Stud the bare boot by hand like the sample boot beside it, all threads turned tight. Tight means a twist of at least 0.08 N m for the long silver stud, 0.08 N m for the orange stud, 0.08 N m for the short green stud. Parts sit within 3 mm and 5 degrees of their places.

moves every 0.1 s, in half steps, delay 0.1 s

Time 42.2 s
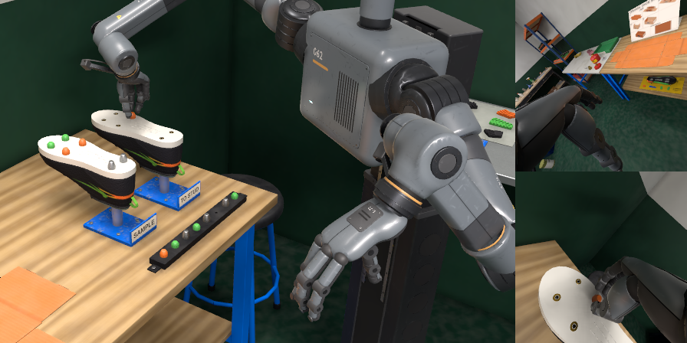C529 R427696671500600500501500600021t517528623i525566625m506566625r487540566e493601687 L532652436501600501590499544096t517513622i529394623m506393625r482393621e609666477

R502506498500380502500e595498544
R504508496500382500500t500502500i500496500m500497500
R504508496500390500500t500504500i499494500m500495500
R504506500500402500500i499494500m500495500e570500517
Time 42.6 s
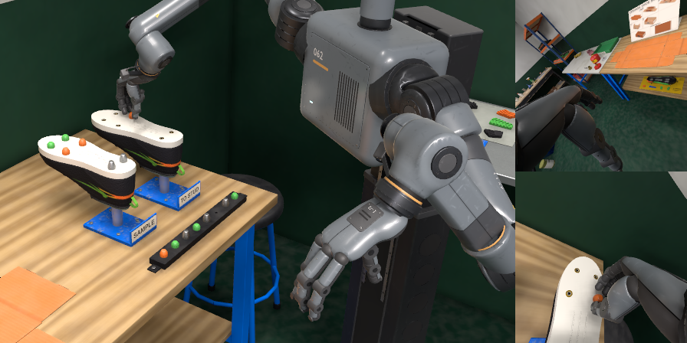C529 R428697670501600500417501556017t517529623i525563625m506563625r487540566e512600695 L533652437501600501590499544096t517513622i529394623m506393625r482393621e609666477

R500502502498440502500t500504501i499494500m500495500
R498500502498480502500t500503501i499494500m500499500
R500502500t500500499i500498500m500499500
Rt501505498i500497499m500497499r500500499
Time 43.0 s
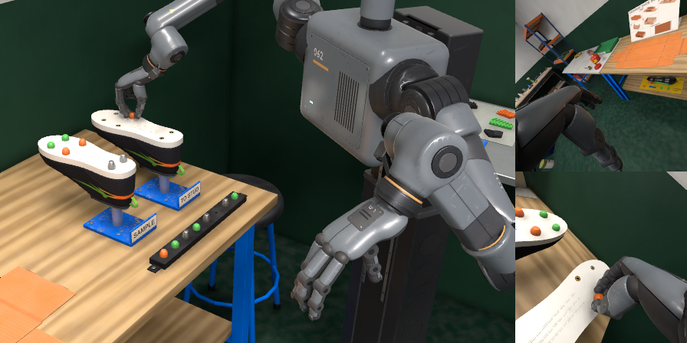C529 R428697670500600500405500532011t517531624i524558626m506560625r487540566e517600696 L533652437501600501590499544096t517513622i529394623m506393625r482393621e609666477

R500502500498508500500t501510496i500495497m500495497r500500497
R500504500498542500500
R498504500500580500500t501510497i500495498m500495498r500500497
R496502502500606500500t501510497i500494498r500500497
